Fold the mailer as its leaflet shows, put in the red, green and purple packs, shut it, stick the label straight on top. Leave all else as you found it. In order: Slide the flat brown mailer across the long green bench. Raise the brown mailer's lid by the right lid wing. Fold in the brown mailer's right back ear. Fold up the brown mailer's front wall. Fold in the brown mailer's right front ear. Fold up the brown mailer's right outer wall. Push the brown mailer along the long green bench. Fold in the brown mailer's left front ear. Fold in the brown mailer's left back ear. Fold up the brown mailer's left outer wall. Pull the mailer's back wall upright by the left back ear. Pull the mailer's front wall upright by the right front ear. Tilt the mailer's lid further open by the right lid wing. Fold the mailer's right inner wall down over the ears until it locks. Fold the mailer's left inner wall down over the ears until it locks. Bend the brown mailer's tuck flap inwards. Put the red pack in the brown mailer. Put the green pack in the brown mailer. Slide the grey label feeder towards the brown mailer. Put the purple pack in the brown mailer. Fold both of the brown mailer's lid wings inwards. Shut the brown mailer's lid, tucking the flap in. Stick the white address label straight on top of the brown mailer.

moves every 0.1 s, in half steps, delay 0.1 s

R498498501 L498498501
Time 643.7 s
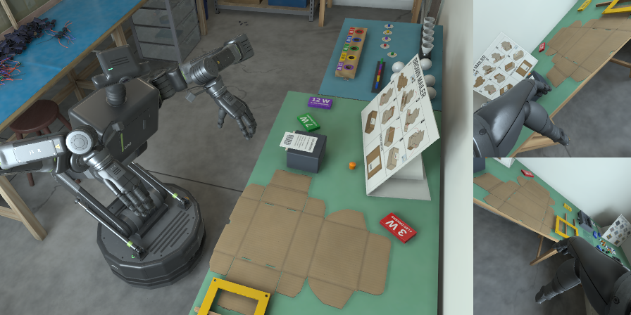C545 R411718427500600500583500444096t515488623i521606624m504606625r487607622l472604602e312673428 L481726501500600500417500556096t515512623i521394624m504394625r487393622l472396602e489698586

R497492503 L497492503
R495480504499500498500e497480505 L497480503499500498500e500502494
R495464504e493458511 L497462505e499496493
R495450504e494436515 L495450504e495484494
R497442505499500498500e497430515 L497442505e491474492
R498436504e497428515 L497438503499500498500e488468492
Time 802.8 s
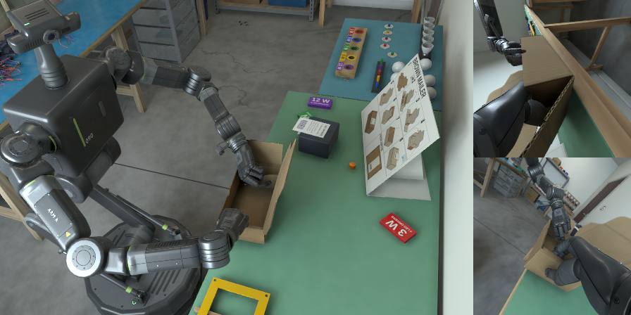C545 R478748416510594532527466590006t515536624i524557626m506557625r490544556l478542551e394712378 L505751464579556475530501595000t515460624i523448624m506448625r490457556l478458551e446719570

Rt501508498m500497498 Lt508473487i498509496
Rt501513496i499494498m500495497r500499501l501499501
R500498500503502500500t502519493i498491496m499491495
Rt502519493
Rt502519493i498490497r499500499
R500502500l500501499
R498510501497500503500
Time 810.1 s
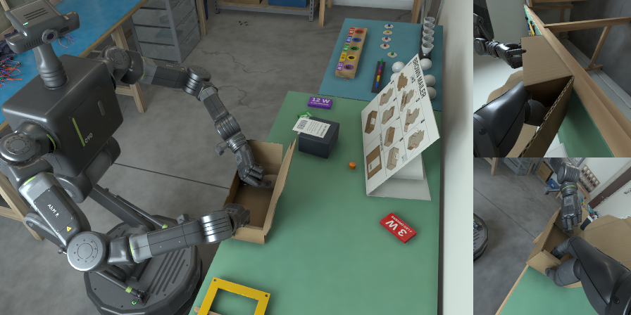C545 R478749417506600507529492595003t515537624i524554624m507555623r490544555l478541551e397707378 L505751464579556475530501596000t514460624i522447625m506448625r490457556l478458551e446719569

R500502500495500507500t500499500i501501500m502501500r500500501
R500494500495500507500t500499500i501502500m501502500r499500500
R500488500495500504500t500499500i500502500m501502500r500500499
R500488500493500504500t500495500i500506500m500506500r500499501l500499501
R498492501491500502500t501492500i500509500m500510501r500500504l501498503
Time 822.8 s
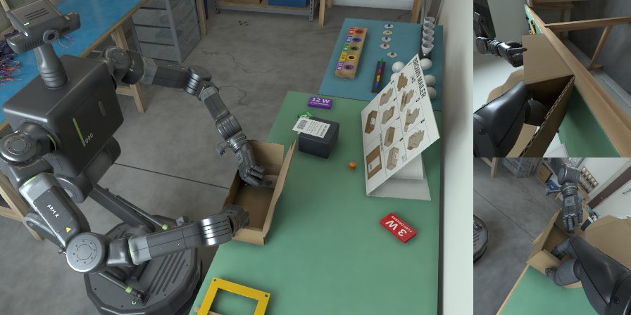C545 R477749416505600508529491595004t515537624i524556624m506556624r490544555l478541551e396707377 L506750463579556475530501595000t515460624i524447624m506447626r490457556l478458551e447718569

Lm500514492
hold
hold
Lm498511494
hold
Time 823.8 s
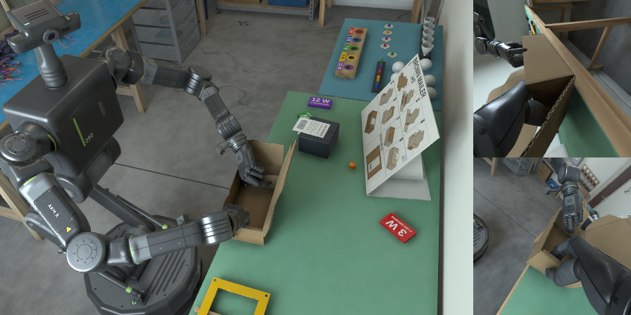C545 R477749416505600507530492595006t515535624i524556625m506556625r490544555l478541551e396707377 L505751463579556475530501595000t515462624i523447625m508447626r490457556l478458551e447718569

R499496498t500498500i500503500m500503500 L499496498t500501499i500497500m501497499
R499494498t500493500i500508500m500508500r500499502l500500501 L496488501t500506499i500493500m500491499r500501502l500501501
Rt500491500i500511500m500511500r500500504l500500503 L485470504t500512500i501487501m500487500r500503503l501503503
R497494500i500508501r500499505l501499503 L478448508t500514501i501485501m499485500r500502506l500501504
R497490503r500496505l501498505 L471424512t500510501i501490500m498490500r500501504l500501503
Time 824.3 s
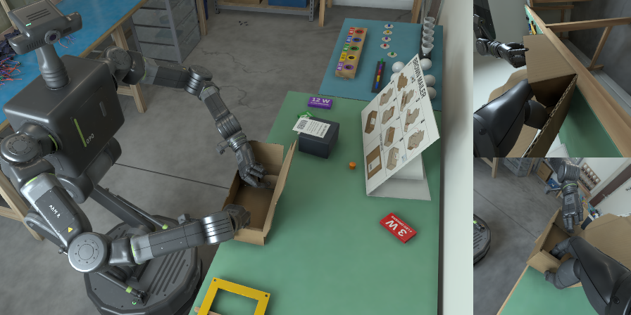C545 R478748416502600507530492595021t514529624i524565625m506565625r490543558l477541552e397706377 L505749463579556475530501595015t515468624i523439625m509438625r490458557l478459552e447718570

R498478501r500497504l501499503 L473406515l500501506
R500454503m500500501r500499504 L483402523501502504500m499499500r500499504
R501434507499500498500i500501500r500501503l500500502 L492412528499502511500
R508428522495500497500r500500502 L501438536500504521500r500500502
R516442541491500492500r500500502e522468508 L505460540499506530500r500500502
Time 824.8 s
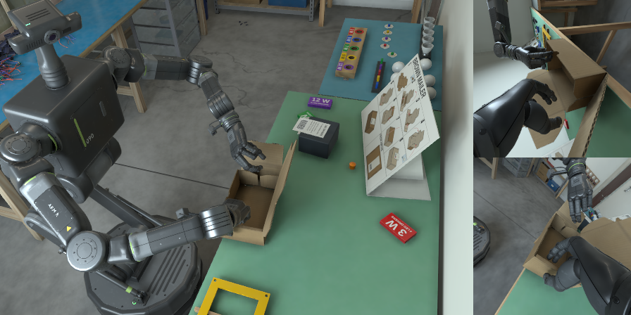C545 R478743416502600507530492595029t514525624i524569625m506570625r490540564l478540557e397703376 L501731467578557474531501595034t515478625i524429625m507428625r490459563l478461559e449709576

R526472565485500489500r500500501l501500501e530478519 L510476546498508535500r500501501
R528510573483500486500 L510484549497508539500
R525550563487500488500l501500501 L510490549496508542500r500501501
R515572540492500491500 L509488548495508541500
R506588516 L508490546495508541500
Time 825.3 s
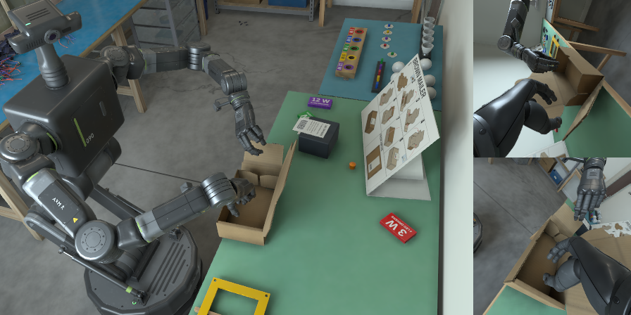C545 R484738429511599497530500595030t514525624i524570625m506569626r490540566l479540559e403700381 L502724478557577469534512593035t515478625i524429625m507428625r490460566l478461559e449698582

R500586503 L508488546498508541500
R496570498499500498500 L508488546498510541500
R496550498 L508488546498510541500
R497530500 L509490545498508541500
R497522497 L509492545498508541500
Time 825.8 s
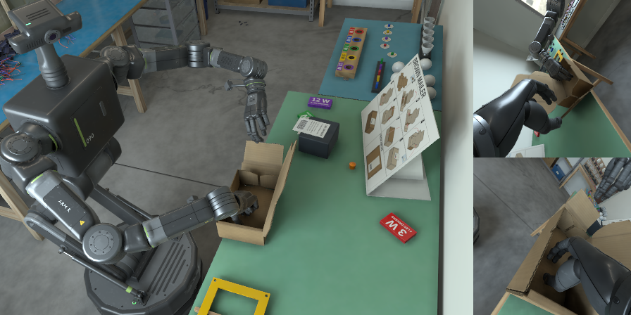C545 R485755431513599495530501595029t514525624i524569625m506569626r490540566l479540559e402708384 L503722489526590464534526590035t515478625i524429625m507428625r490460566l478461559e450697582

L512494545498508541500
L512494542497508539500
Rt501500501i500505502 L510494536497506534500
L506494526498506525500
Rt501499501i501506502 L502496514502504514500
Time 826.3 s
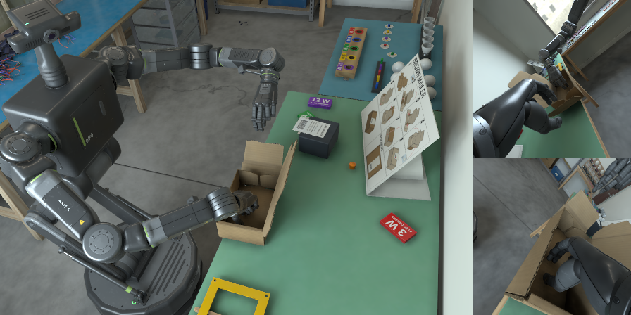C545 R485755432513599496530500595028t514525624i523566624m506569626r490540566l479540559e402709385 L505721500494592461529539587035t515478625i524429625m507428625r490460566l478461559e453697577

R496522493i501507502
L499500498501500502500
Rt501498500i501508502 L500500497
hold
Ri500509502 L502520499e497502503
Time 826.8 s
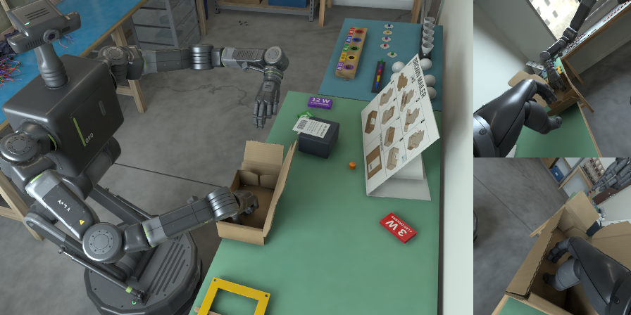C545 R485755432514599496530500595027t515525625i524566625m506569626r490540566l479540559e402709385 L504720502488591461528541587035t515478625i524429625m507428625r490460566l478461559e454697576

Rt501498500 L503546500e496510501
Rt501498500i501510502 L503572497
Ri501511503 L502580490500498500500
L498564476
Ri501512503 L490536461
